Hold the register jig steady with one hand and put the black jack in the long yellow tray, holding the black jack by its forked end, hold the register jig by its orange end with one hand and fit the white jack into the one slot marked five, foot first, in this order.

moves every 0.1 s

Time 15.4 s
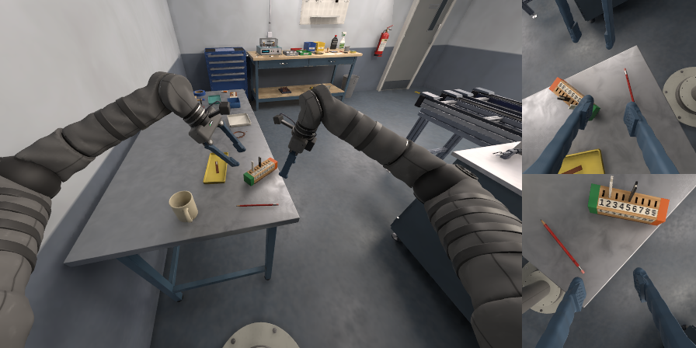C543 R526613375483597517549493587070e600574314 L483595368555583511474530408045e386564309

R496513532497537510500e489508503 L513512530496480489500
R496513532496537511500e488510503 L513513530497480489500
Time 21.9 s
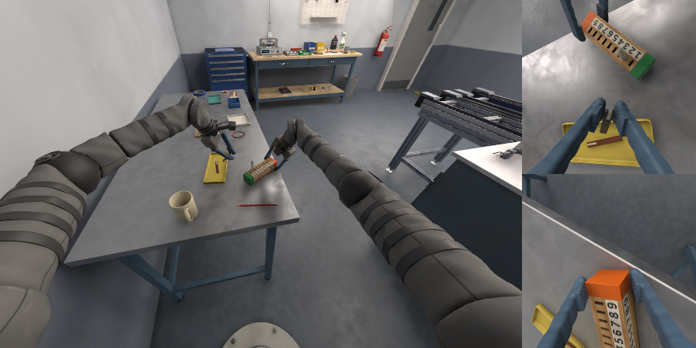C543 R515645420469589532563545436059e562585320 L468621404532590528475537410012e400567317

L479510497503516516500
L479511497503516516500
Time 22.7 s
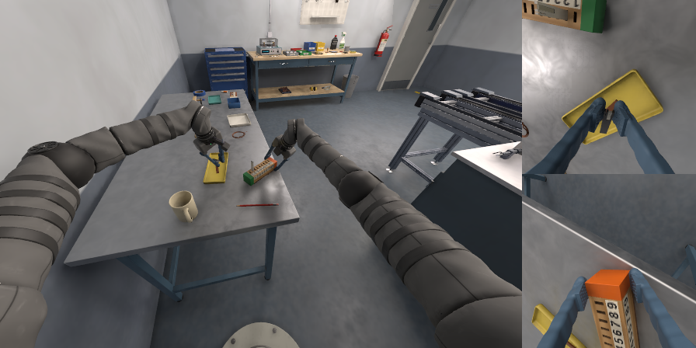C543 R515645420469589532563545436059e562585320 L454630402506596528430524433012e400562317

L483516498503516516500
L484517498503517516500
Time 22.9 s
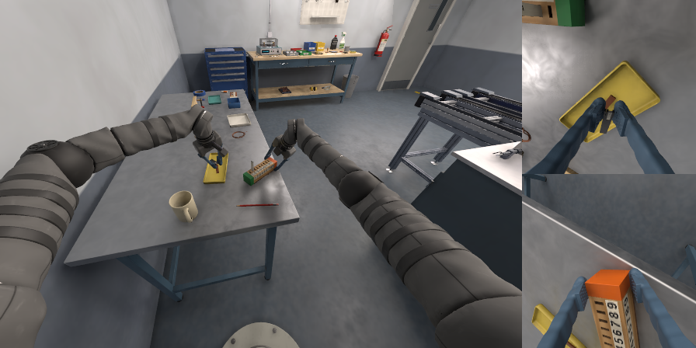C543 R515645420469589532563545436059e562585320 L451632401500596529421518441012e400561317

L486518499504517516500
L489518500504516516500
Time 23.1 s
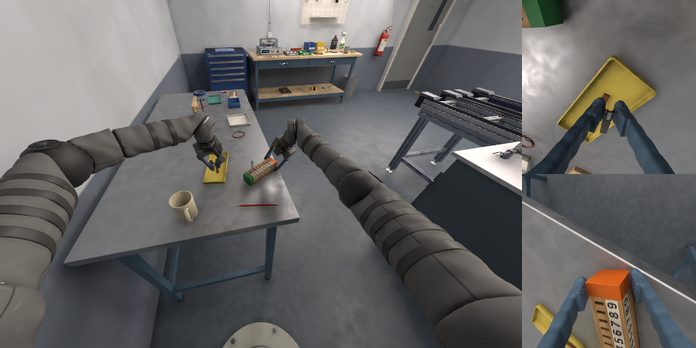C543 R515645420469589532563545436059e562585320 L448635401493595532414511450012e400561317

L492516500503513513500
L496512500502510510500
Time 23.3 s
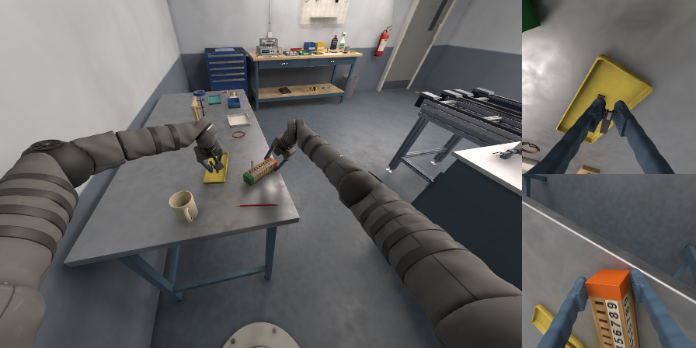C543 R515645420469589532563545436059e562585320 L446638401488593535409504458012e400561317

L498507500
hold
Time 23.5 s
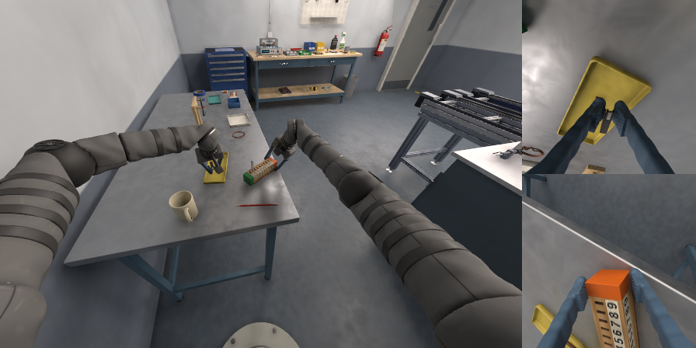C543 R515645420469589532563545436059e562585320 L446640401486592536407500462012e400561317

hold
L500501500
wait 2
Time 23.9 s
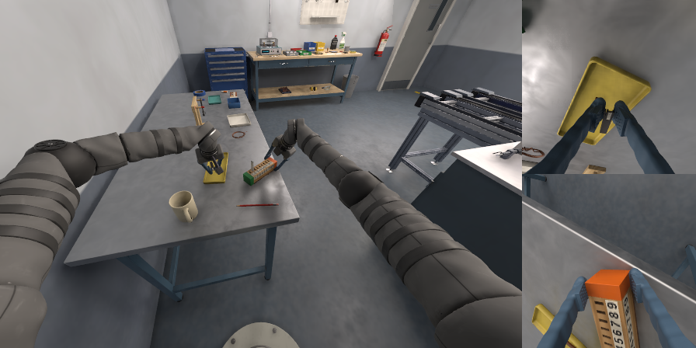C543 R515645420469589532563545436059e562585320 L446640401485592536407500462012e400562317

hold
L500504500
L500507501
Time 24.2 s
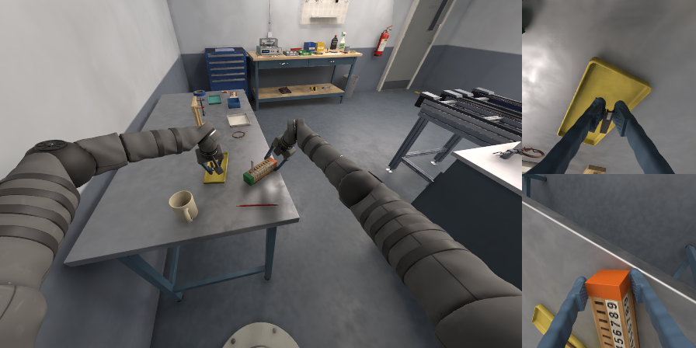C543 R515645420469589532563545436059e562585320 L446641401485592536407500462012e401562317

L499513501
L499517501
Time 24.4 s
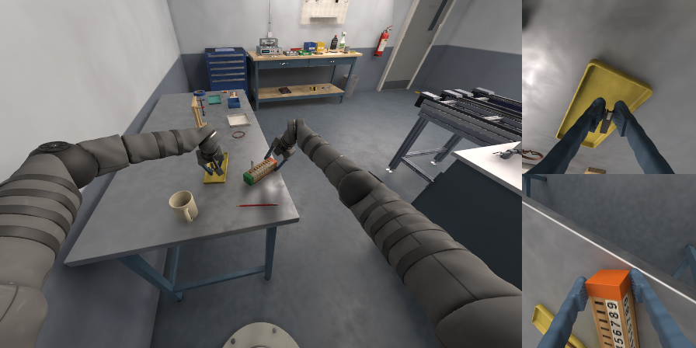C543 R515645420469589532563545436059e562585320 L446643401485592536407500462012e401563318

L499517500
L500513501500500500510
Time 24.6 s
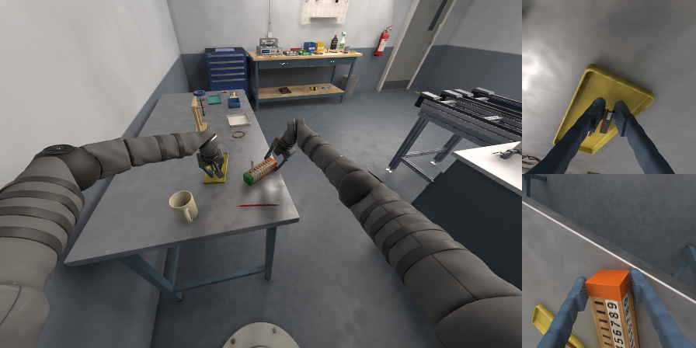C543 R515645420469589532563545436059e562585320 L446646401485592536407500462012e401564318

L500507501
R500503500
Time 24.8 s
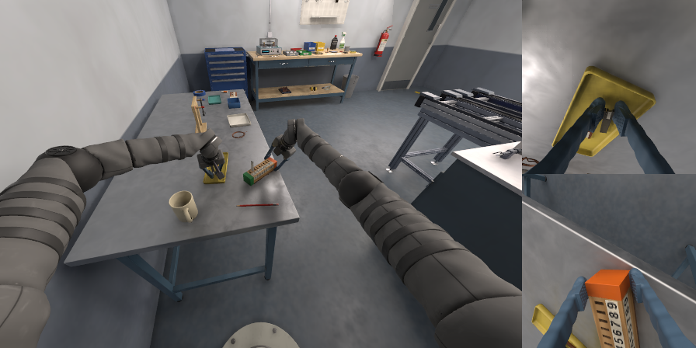C543 R515645420469589532563545436059e562585320 L446647401485592536407500462020e402565318

L500501500
hold
hold
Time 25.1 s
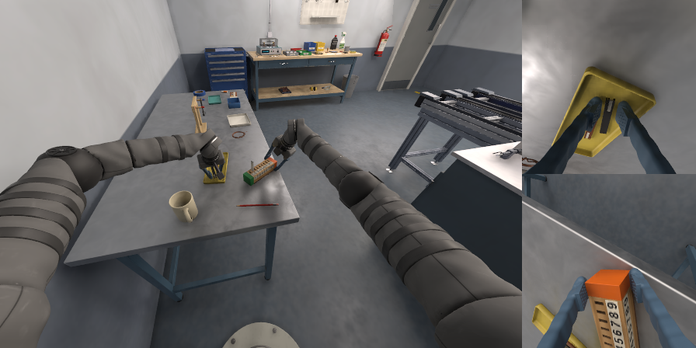C543 R515645420469589532562545436059e562585320 L446647401485592536407500462022e402565318

L500495500
L500490500500499499518
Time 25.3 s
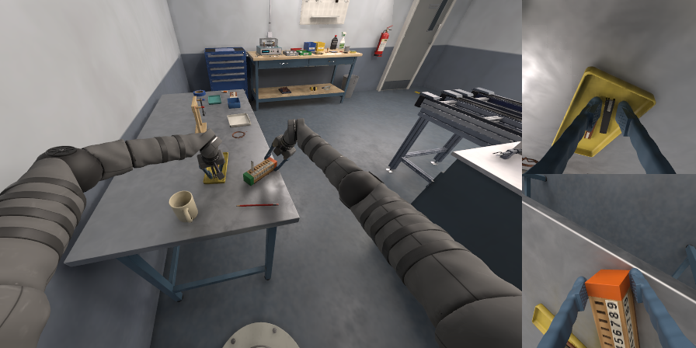C543 R515645420469589532563545436059e562585320 L446647401485592536407500462022e402565318

L501484500499495495500
L503480500498490491500
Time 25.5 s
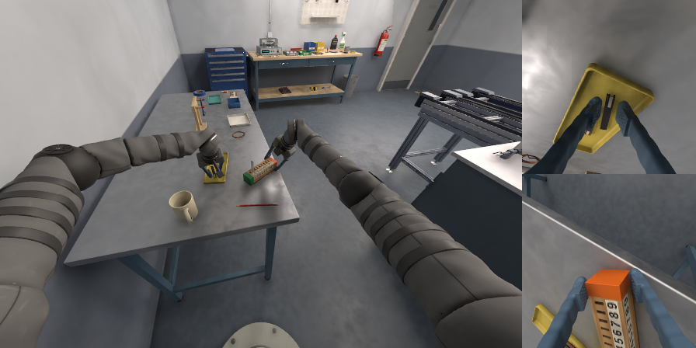C543 R515645420469589532562545436059e562585320 L446645401486592536408501461022e401564317

L505479500497486487500
L508479500497484485500
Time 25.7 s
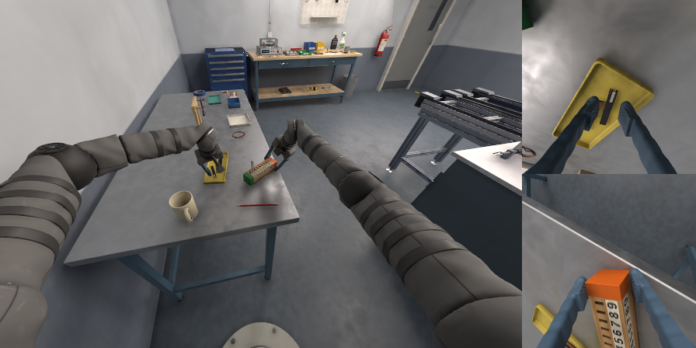C543 R515645420469589532562545436059e562585320 L447641401490594533412507453038e400563317

L510482500497483484500
L512483500497483483500
